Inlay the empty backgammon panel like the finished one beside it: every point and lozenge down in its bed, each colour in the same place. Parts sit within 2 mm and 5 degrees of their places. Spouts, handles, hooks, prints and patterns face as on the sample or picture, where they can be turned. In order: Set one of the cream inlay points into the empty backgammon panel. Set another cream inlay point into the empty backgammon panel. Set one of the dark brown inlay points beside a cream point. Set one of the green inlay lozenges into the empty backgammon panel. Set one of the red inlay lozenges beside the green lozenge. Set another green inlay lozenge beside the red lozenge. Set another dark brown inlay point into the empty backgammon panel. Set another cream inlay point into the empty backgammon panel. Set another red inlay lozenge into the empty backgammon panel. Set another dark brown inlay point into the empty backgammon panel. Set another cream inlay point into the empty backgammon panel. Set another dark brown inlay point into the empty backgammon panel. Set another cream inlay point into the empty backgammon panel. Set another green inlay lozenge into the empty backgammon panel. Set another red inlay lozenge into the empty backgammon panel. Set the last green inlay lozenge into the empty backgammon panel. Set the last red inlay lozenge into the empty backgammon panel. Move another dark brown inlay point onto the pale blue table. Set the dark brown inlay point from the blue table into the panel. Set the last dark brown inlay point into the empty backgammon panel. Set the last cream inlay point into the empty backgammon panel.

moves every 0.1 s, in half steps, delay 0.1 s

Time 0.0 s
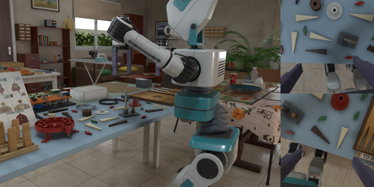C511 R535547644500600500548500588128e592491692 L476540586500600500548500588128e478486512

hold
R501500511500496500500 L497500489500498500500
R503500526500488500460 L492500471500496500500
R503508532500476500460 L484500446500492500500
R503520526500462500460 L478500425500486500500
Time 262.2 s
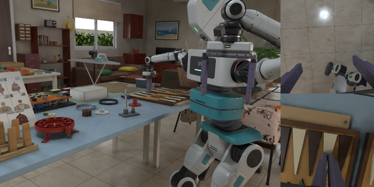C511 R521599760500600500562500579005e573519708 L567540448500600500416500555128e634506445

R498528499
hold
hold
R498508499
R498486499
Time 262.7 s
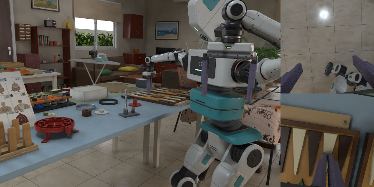C511 R521599760500600500562500579005e572519708 L567541448500600501416499555128e634506445

R498466499
R503450497499500502540
R505438491499500502540
R507430483500500500540
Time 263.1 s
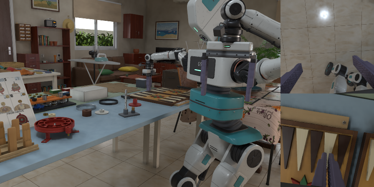C511 R521591760500600500562500579005e575516708 L567540448500600500416500555128e634506445

R508428471501500498540
R510432459500500500540
R514442450500500500540
R519454441498500499540
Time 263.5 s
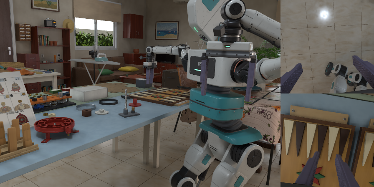C511 R522576753500600501562500579045e584509706 L567540448500600500416500555128e634506445

R520466431498500499540
R519476426498500499533
R517486434
R515494446
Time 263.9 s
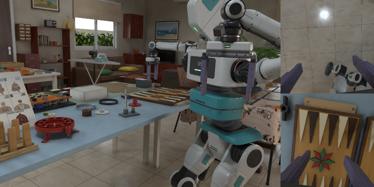C511 R526569739500600501562499579085e592505703 L567540448500600500416500555128e634506445

R510500463
R504500478
R501500490
hold
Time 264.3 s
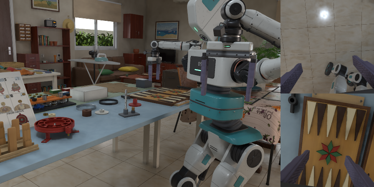C511 R529568731500600500562500579090e598504702 L567540448500600500416500555128e634506445

hold
hold
hold
hold
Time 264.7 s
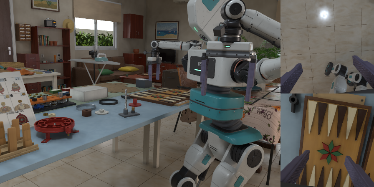C511 R529568730500600500562500579090e598504702 L567540448500600500416500555128e634506445

hold
hold
hold
hold
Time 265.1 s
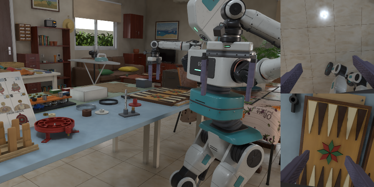C511 R529568730500600500562500579090e598504702 L567540448500600500416500555128e634506445

done
